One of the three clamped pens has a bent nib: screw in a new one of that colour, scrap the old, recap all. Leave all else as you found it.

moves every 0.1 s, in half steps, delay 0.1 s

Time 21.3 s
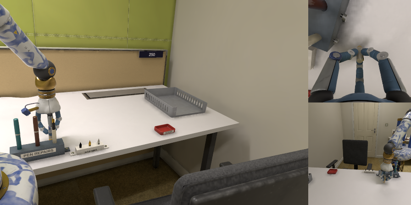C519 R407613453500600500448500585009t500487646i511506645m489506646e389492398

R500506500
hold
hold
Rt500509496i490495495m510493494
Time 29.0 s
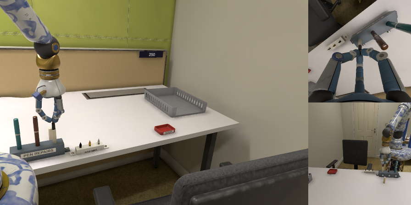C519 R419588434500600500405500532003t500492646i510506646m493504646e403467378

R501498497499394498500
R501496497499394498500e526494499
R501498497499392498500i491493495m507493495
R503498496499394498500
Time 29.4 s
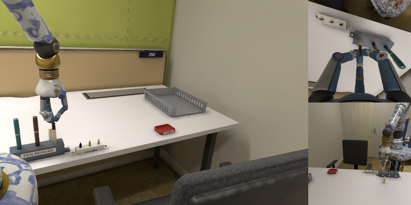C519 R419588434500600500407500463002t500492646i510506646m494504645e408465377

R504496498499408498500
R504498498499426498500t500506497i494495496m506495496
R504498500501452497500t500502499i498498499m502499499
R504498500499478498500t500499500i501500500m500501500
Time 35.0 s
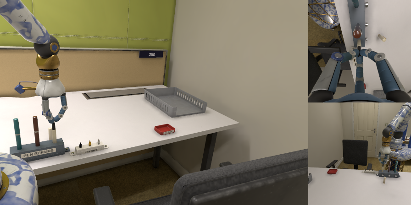C519 R419587434500600500484500599003t500490646i507505647m492505646e397469377

R502496499499392498500e530488499
R502496499499392498500
R503496501499392498500
R503496501499390498500
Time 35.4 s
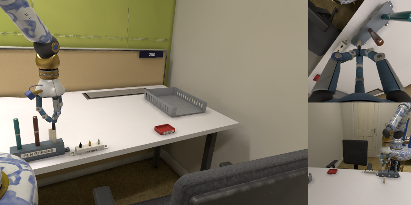C519 R419587433500600500416500554003t500490646i508504647m492505646e405466377

R501496502501392497500
R503496501501390497500e525494497
R503496501501392497500
R501496502499392498500
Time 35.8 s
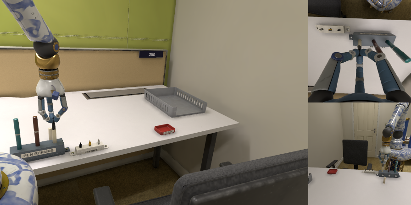C519 R419587433500600500401500484003t500490646i508505647m492505646e409465377

R502496504499396498500
R502496504501406497500
R501496502502422499500t500506496i493494495m507494495
R501498502500452500500t500502499i498498499m503498499
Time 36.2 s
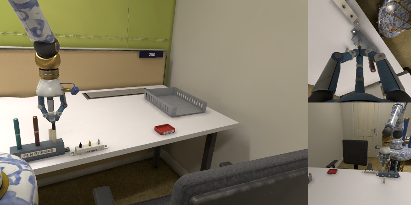C519 R419587433500600499441500419003t500490646i508505647m492505646e415465377

R502498504500478500500t500499500i501500500m499500500
R501496502500490500500t500498500i501500500m499500500
R501498502500498500500t500498500i501500499m498500499
R500500500500528500500t500497500i502500499m498500499
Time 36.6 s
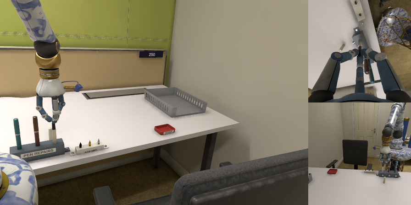C519 R419587433500600499464499407007t500489646i510506647m490507647e418464377

R500500500501562502500t500497500i503501499m497501499
R500500500501586502500
R500500500501602502500
R498500501501606502500t500499500i502501500
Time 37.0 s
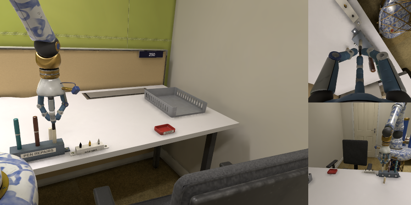C519 R419587433500600500423500436013t500486646i512507646m488508646e414465377

R499500498499606503500
R499500498499608503500
R500500500501610502500
R500500500501606502500e467506500
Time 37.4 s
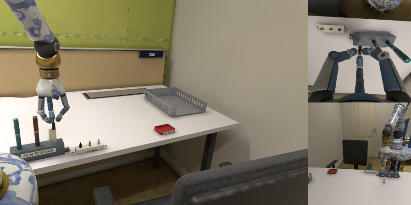C519 R419587433500600500400500503014t500485646i513508646m487508646e410465377

R500500500499608503500
R500500500499608503500
R500500500501606502500
R499500498501606502500
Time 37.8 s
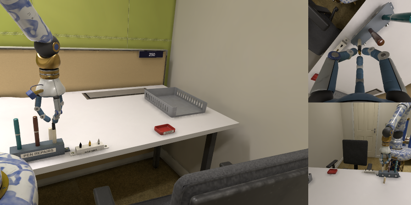C519 R419587434500600499434500576015t500485646i514508646m487508646e403467378

R499500498501606502500e462512500
R500500500501608502500
R499500498499608503500
R500500500499608503500
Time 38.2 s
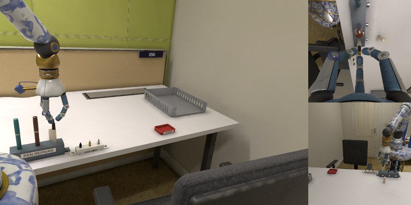C519 R419587433500600500521500598015t500485646i514508646m487508646e394470378

R500500500501608502500e460520504
R500500500501608502500
R499500498499608503500
R501500497498608501500
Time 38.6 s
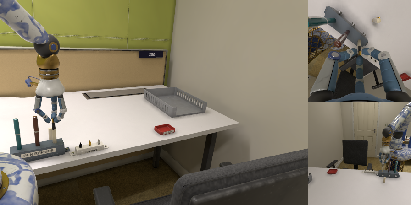C519 R419587433500600500586500551015t500485646i514508646m487508646e386474378

R499500498500606500500e457528503
R498500501500606500500
R500502500501608502500
R499502498501608502500
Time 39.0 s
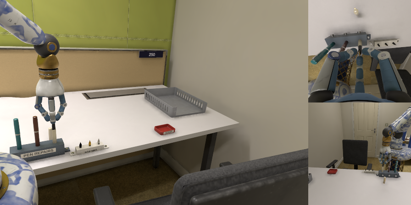C519 R419587433500600500598500482015t500485646i514508646m487508646e379479379

R499500498500604500500t500502500i498499500m501499500e464534504
R500500500498592501500t500504500i496498500m503498500
R500500500500576500500t500504500
R502500499500544500500t500504500i496498500m503498500
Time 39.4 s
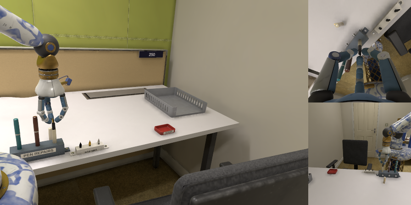C519 R419587434500600500551500414010t500487646i512507647m489507646e371486380

Ri499500500m503498501
Rt500499500m503498501
Ri500500499m504498500
R499500498500498500500m505497500
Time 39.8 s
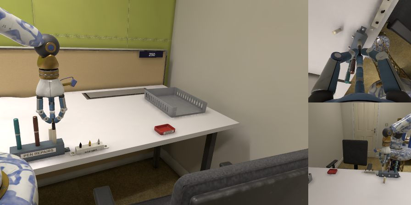C519 R419587434500600500540500408007t500488647i511506647m492505647e371486380

R500500500500484500500t500504498i496498498m503498498
R500498500500466500500t500507497i492496496m507496495e506492499
R501498502500434500500t500509496i489494494m509495493
R501498502500406500500t500506497i491495495m507496495
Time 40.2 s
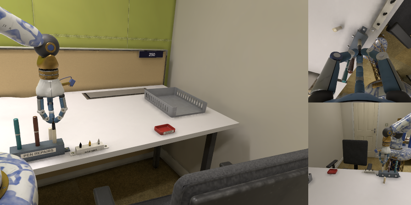C519 R419587433500600500552500414005t500488646i511506646m493504647e371486380

R500496500502394499500t500506497i490494495m508496495e532468494
R500496500502390499500t500507497m509495495
R500498500499390498500t500508497i489493494m511495494
R501498502499392498500i488492493
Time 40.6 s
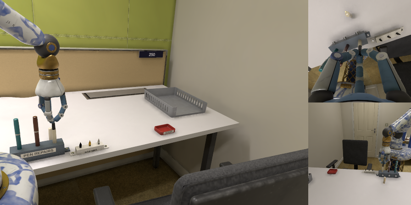C519 R419587433500600500599500485004t500490646i510506646m493504646e381477379

R499496503502392499500e535476494
R498496501502392499500t500507496
R498498501499392498500
R500498500499392498500
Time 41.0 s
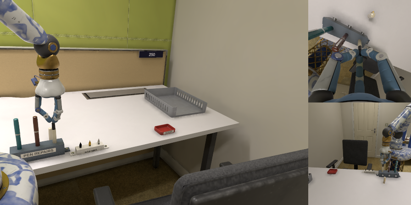C519 R419587433500600500578500563003t500490646i510506646m493504647e389472378

R498496501500390500500
R498496501500392500500e534484497
R498498501499390498500
R498498501501390497500
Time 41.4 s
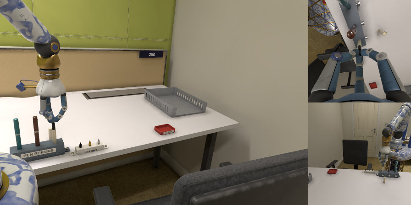C519 R420587433500600500516500599003t500490646i509506646m493504647e395469378

R500496500501390497500m512496493
R499496498499392498500
R499498498499392498500
R500496500499390498500e526494499
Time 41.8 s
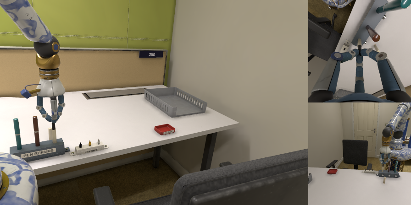C519 R419587434500600500429500571003t500490646i509506646m493503646e405466377

R500496500499392498500
R499498498499392498500
R502496499501390497500i488493493m511497494
R502496499501390497500
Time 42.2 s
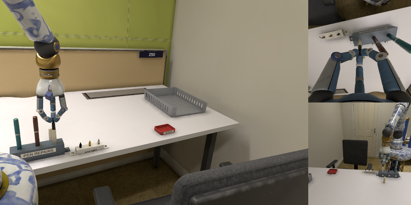C519 R419587434500600500400500495003t500490646i510506646m493503646e411465377

R502496499499390498500
R502496499499394498500
R502498499501406497500e515498499
R502498499501424497500t500505497i491494494m509498495
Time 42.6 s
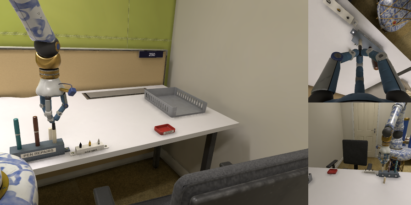C519 R419587433500600499429499429004t500490646i509506647m493504646e416465377

R502498499499450498500t500502499i497498498m503499498
R503498501500478500500t500499500i501500500m499500500
R503498501500490500500t500498500i501500500m499500500
R502498499500498500500t500497500i502501500m499500499
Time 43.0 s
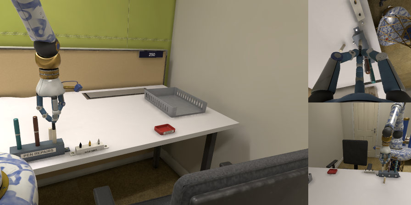C519 R419587434500600500462500407005t500490646i510507647m491505647e418464377

R500500500500528500500t500497500i502501500m499501499
R499500498501562502500i503501500m499501499
R499500498501586502500i502501500
R500500500501600502500t500499500m497502500
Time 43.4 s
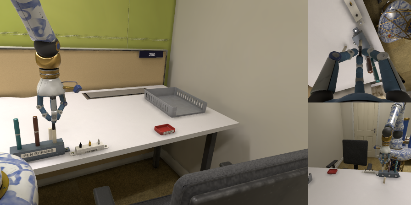C519 R419587433500600500443500418010t500487646i512508647m489506646e417464377

R500500500499606503500
R500500500499606503500t500499500e468504502
R500500500501610502500t500499501i500499500
R497498499501610502500
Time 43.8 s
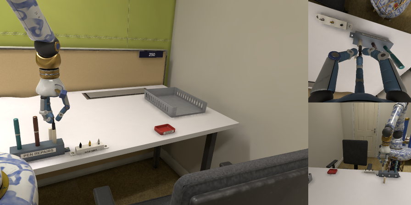C519 R419587433500600500400500492014t500486646i513508647m487508646e410465377

R499498498499608503500
R500500500499606503500
R500502500501606502500e465510501
R500500500501608502500
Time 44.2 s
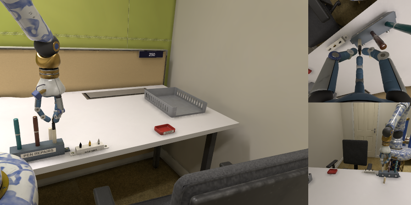C519 R419587433500600499420500560015t500485647i513508647m487508646e405466377

R500498500501608502500
R500500500499606503500
R499502498499606503500e463514502
R499500498501608502500
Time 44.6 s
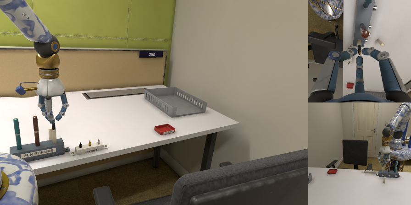C519 R419587433500600499500501600015t500485647i513508647m487508646e396469378

R500500500501608502500
R502500499499606503500
R500500500501606502500e458522505
R499500498500608500500
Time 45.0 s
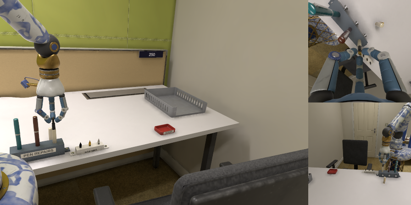C519 R419587433500600500566501575015t500485647i513508647m487508646e390471378

R499500498498608501500
R500502500501608502500
R500502500501606502500
R499500498499606503500e461532503
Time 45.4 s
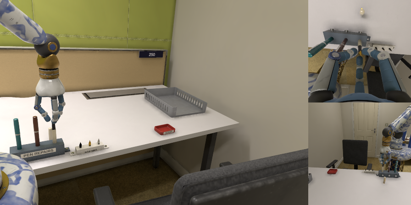C519 R419587434500600500600500502015t500485647i513508647m487508646e381477379

R500500500498608501500
R500500500500606500500t500503500i498499500m502499500
R499500498500594500500t500506500i496498500m504498500
R501500497500576500500
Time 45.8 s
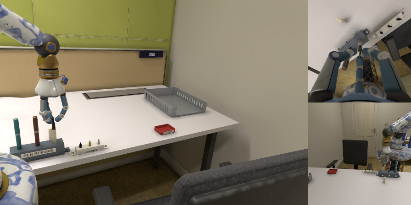C519 R419587434500600500564500423012t500486647i512507647m487507647e372485379

R500500500500544500500t500506500i496497500m504498500
Rt500500499i496497500m504497500
Rt500500499i500499500m504497500
R502500499500500500500i500500499m505497500
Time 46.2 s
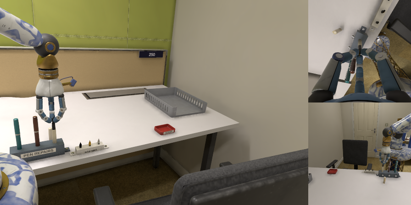C519 R419587434500600500540500408005t500490648i509506647m491505647e371486379

R500500500500498500500t500503499i496498498m502499499
R500500500500484500500t500507497i492495496m505498496e501500502
R500498500500466500500t500509496i490494495m507496495
R500498500500434500500
